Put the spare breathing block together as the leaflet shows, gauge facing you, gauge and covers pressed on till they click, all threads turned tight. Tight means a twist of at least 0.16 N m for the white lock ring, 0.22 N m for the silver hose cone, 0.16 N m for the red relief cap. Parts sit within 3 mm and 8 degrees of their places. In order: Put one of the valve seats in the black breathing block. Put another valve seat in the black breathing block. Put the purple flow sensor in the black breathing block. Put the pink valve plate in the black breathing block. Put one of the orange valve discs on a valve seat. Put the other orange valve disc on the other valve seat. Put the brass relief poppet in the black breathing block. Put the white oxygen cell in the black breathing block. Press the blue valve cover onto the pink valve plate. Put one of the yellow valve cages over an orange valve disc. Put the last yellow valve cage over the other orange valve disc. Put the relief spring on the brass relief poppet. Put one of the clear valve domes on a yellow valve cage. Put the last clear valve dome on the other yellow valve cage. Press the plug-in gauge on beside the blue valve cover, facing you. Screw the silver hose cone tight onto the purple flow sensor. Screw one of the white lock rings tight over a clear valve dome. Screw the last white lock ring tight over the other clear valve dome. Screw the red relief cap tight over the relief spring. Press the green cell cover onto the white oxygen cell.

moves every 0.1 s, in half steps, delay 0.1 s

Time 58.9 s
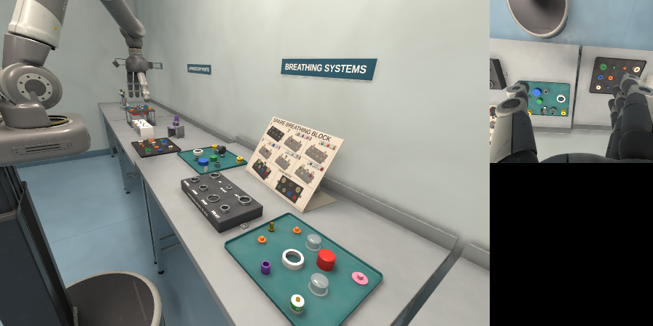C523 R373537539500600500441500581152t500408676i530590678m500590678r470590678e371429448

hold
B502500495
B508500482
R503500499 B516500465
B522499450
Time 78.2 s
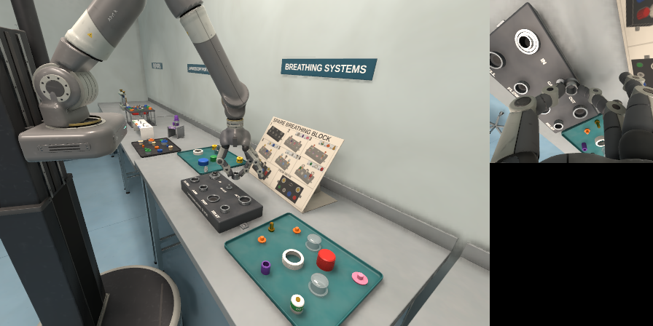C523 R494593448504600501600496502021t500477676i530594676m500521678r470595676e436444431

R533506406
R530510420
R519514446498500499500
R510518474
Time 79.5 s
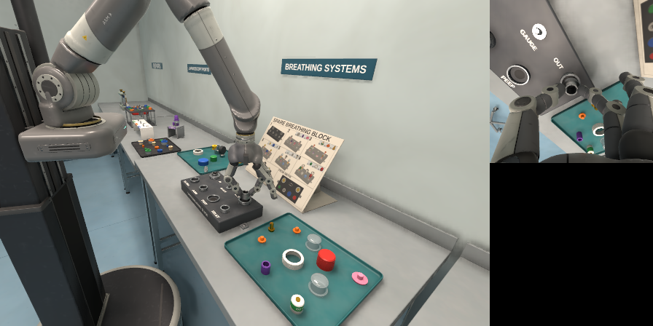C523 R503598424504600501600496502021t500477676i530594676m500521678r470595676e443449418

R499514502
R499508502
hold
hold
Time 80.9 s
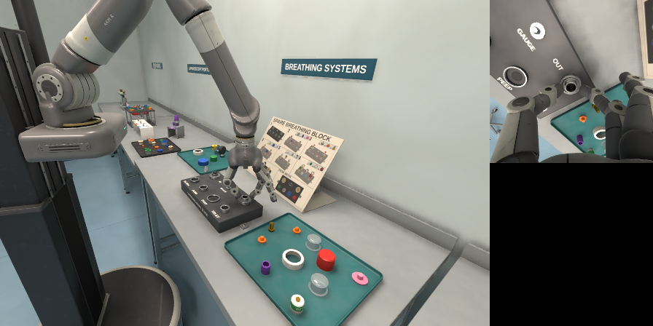C523 R503599424504600501600496502029t500473676i530594676m500525678r470595676e444450417

R518476425500556500500t500498500i500521488r500517490
R522488405501570503500m500501500r500516490
R524494398501574503500i500512491r500513491
R522500397500574500500i500509493r500510492e514518476
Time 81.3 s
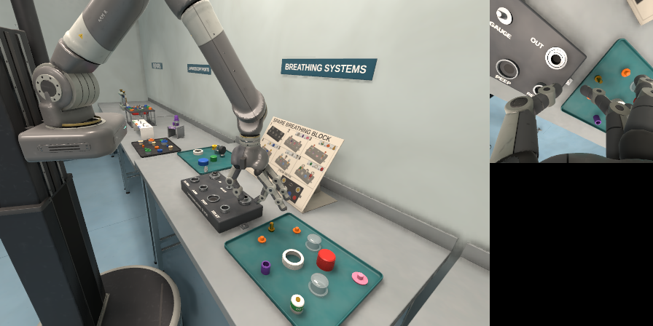C523 R507595404503600499588497453033t500471676i530617663m500527678r470619662e443450414

R522504397498574499500i500507494e518522476
R522508397498576499500r500503497
R524510398500576500500i500502498r500504496
R523514400500574500500
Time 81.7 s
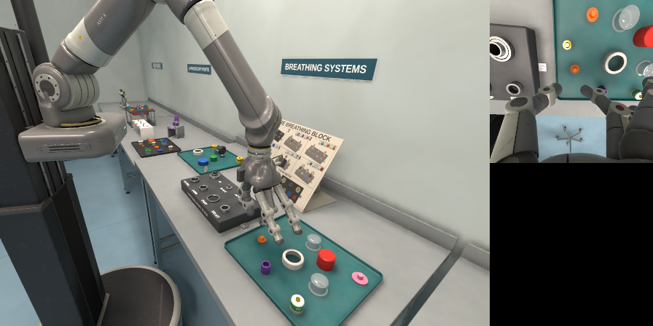C523 R512596384502600498553497415034t500470676i530623658m500527678r470621660e446454410

R522520402497572501500
R517528413497564501500i500501500r500503497
R515534430498552499500
R509534457498530499500
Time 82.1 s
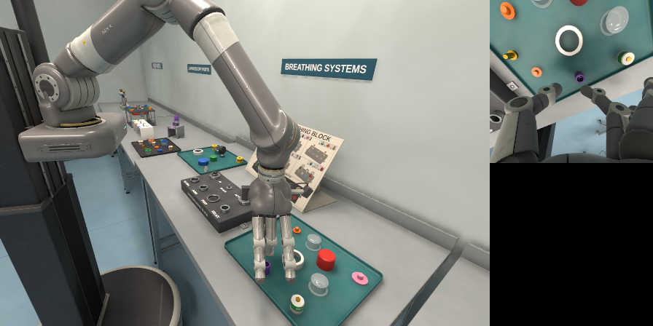C523 R516601363499600497503497400034t500470676i530625656m500527678r470621660e454464405

R504528481498512499500r500503497
R502518497
R500508500
Rr500503497
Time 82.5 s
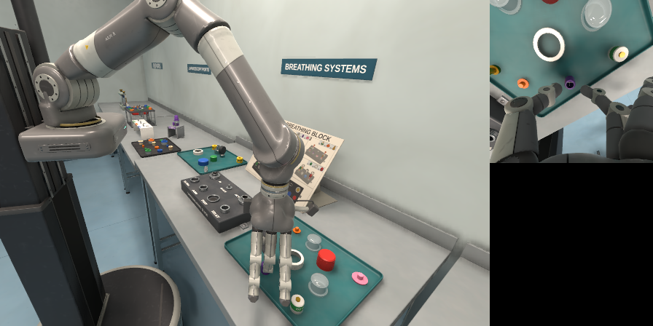C523 R517607359499600496493496400034t500470676i530625657m500527678r470620661e457471403

hold
Rr500503497
Rr500506495
hold
R499506502r500505496
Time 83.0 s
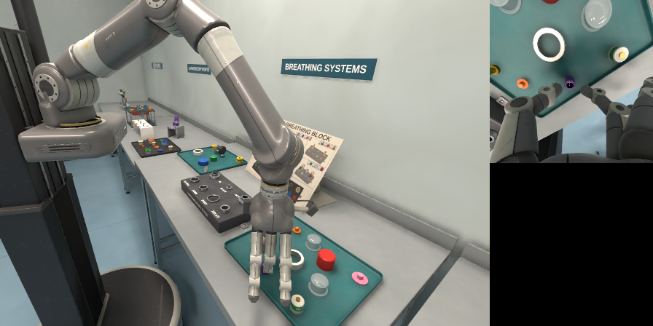C523 R517607359500600496494496400034t500470676i530625657m500527678r470622660e457471403

R499514502r500503497
R499522502
R500524500
R500518500
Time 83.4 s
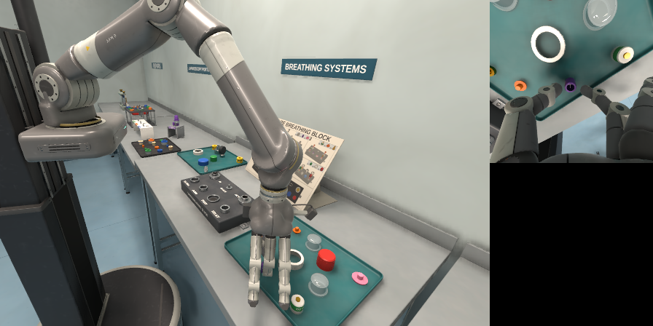C523 R517610360500600496494496400034t500470676i530625657m500527678r470624657e458472402

R500512500
hold
hold
hold
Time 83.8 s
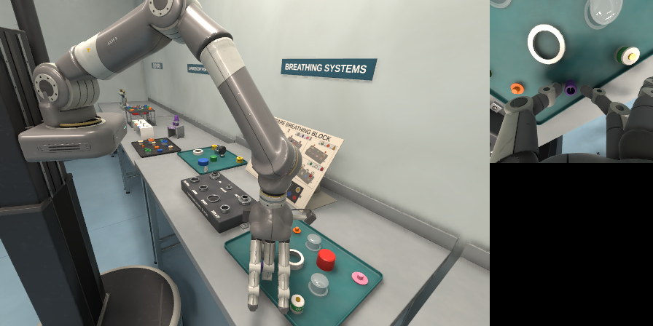C523 R517613360500600496494496400034t500470676i530625657m500527678r470625657e459474402

hold
R500502500t500505500m500496500
hold
Rt500505500m500496500
Rt500505500m500496500
Rt500505500m500496500
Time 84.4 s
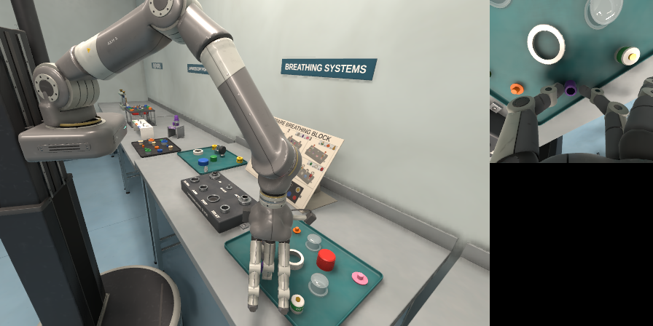C523 R517613360500600496494496400026t500475676i530625657m500524678r470625657e459474402

Rt500505500m500496500
Rt500501500m500498500
R500498500t500503499i500498502m500494498r500497503
R499484502t500506497i500494505m500489496r500493506
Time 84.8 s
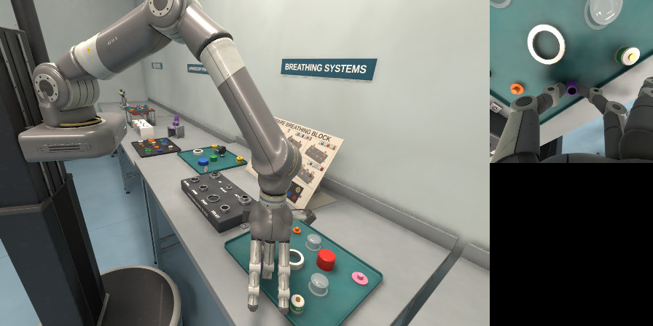C523 R517613360500600496494496400021t500478676i530625657m500522678r470625657e459474402

R497468505i500491508m500488496r500493506
R482452527t500508497i500492507m500488496r500492506
R466446552i500492506r500492506
R455452571i500492506r500492506
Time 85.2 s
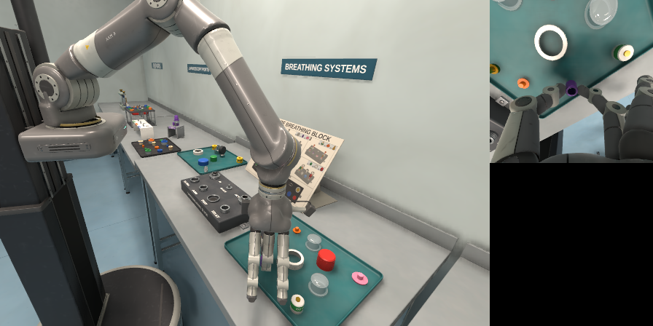C523 R515607362500600496494496400019t500478675i530617664m500521678r470617663e456469404

R449464581i500494504r500492505
R444474586r500492505
R444478586r500492505
R445482588i500497502r500492505
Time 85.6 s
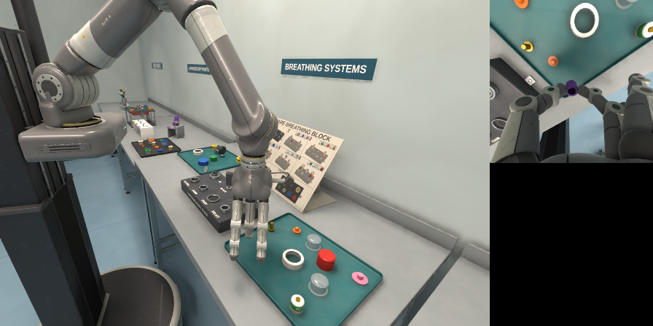C523 R503597381500600496494496400019t500478675i530608670m500521678r470606671e446452418

R445486588
R444488586e459464536
R444488586502500501500e460466534
R443492587e461472540
